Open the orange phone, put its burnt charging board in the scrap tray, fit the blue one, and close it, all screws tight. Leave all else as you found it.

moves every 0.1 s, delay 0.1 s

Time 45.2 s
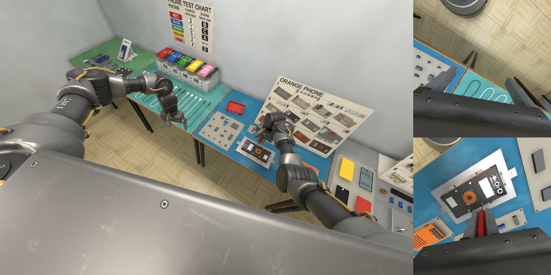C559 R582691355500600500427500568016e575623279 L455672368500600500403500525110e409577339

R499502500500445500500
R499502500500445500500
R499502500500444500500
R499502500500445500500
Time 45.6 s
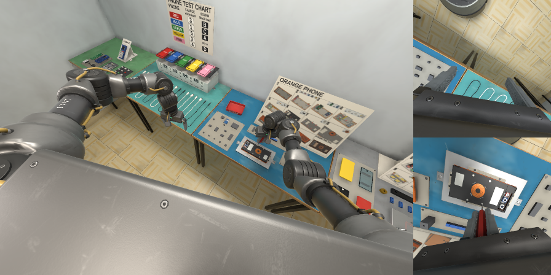C559 R582691355500600500400500495016e580619282 L455672368500600500403500525110e409577339

R499502500500445500500
R499502500500444500500
R499502500500445500500
R499502500500445500500
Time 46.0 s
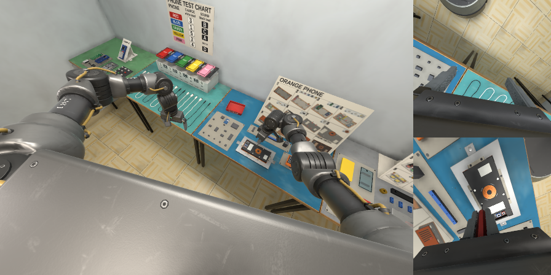C559 R582691355500600500434500424016e586613288 L455672368500600500403500525110e409577339

R499502500501445500500
R500502500501445500500
R500502500500445500500
R500502500500446500500
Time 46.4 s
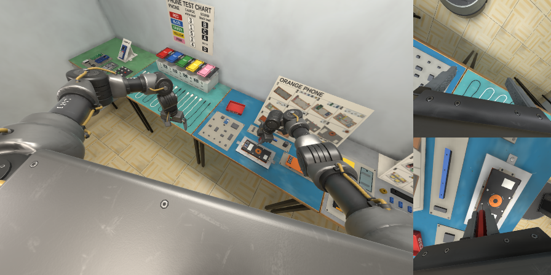C559 R582691355500600500509500400016e589607292 L455672368500600500403500525110e409577339

R500502500500445500500
R500502500500445500500
R500502500500446500500
R500502500500445500500
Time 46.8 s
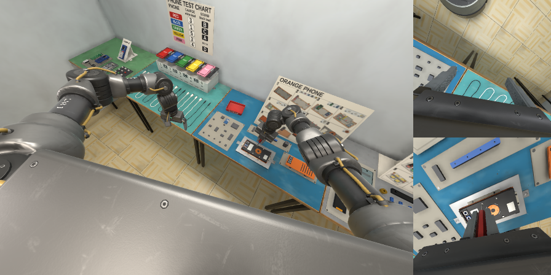C559 R582691355500600500577500437016e589602295 L455672368500600500403500525110e409577339

R500501500500450500500
R500498500
R500495501500499500500
R499495501500527501500
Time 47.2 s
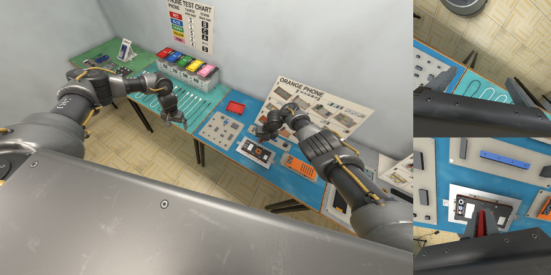C559 R582691354500600500599500485016e589599296 L455672368500600500403500525110e409577339

R500496500500547500500
R500499499500555500500
R500499500500556500500
R500501500500556500500
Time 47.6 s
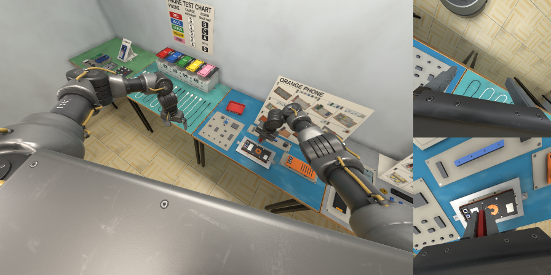C559 R582690354500600500569500428016e590601295 L455672368500600500403500525110e409577339

R500500501500557500500e498513491
R499500500500557500500
R500500500500557500500
R500500500500557500500
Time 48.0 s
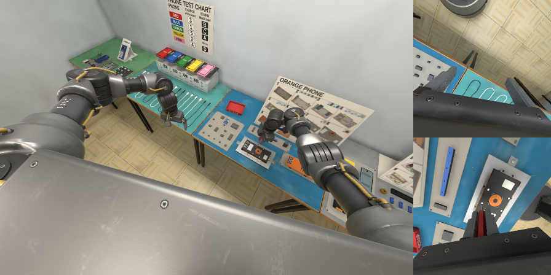C559 R582690355500600500493500400016e589606292 L455672368500600500403500525110e409577339

R500500500500556500500
R500500501500557500500
R500500501500557500500
R500500500500556500500
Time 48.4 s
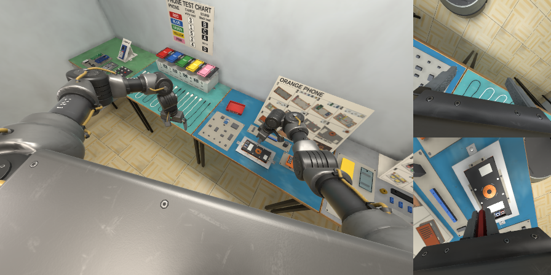C559 R582690355500600500422500438016e587612288 L455672368500600500403500525110e409577339

R500500500500556500500
R501500500500556499500
R501500500500556499500
R500501499500557500500
